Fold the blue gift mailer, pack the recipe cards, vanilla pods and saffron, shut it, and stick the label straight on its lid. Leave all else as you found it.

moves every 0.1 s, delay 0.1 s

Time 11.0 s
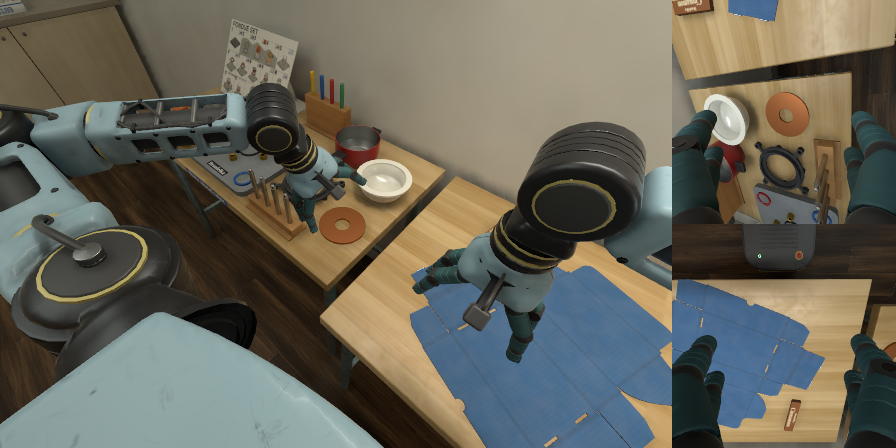C550 R543593289500600500426500567112t519434631i519566631m481566631r481434631e599549237 L497602350534591525428542444112t519566631i519434631m481434631r481566631e405552316 E542550

hold
hold
E494501
E473505
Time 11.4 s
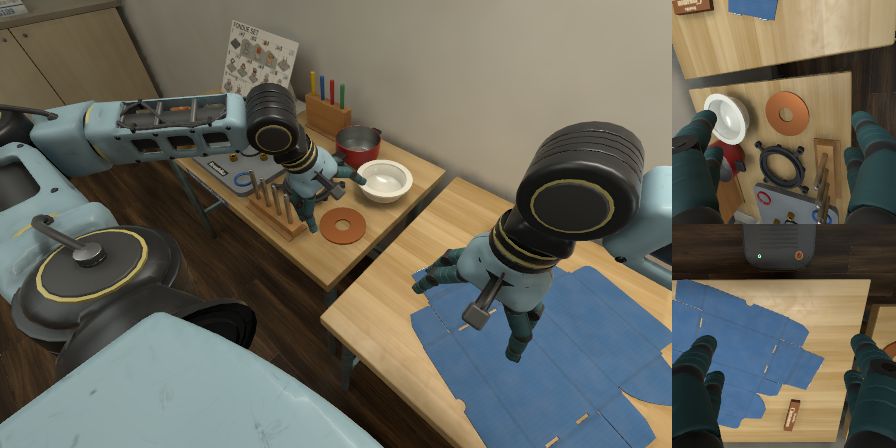C550 R543593290500600500426500567112t519434631i519566631m481566631r481434631e598549238 L496602350534591526428542444112t519566631i519434631m481434631r481566631e404552316 E542550

E441511
E407518
E379523
E363526
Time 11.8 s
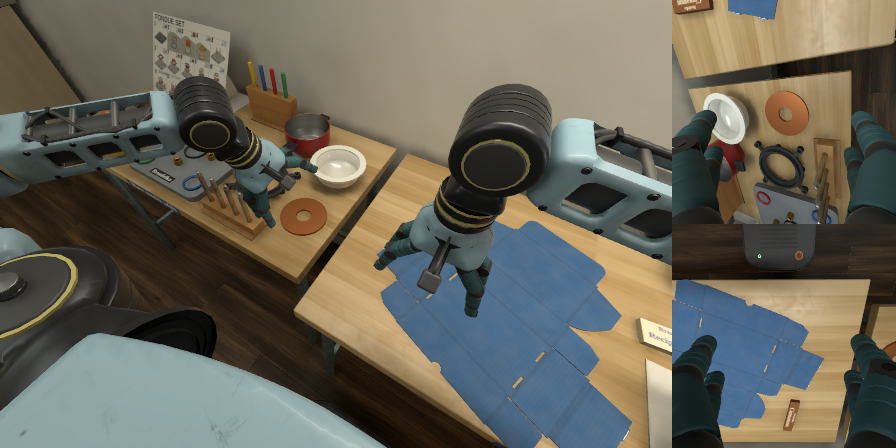C553 R522591301500600500409500541112t519434631i519566631m481566631r481434631e591547269 L460601344524591535449542425112t519566631i519434631m481434631r481566631e382551283 E524553

E362526
E376524
E404519
E440512
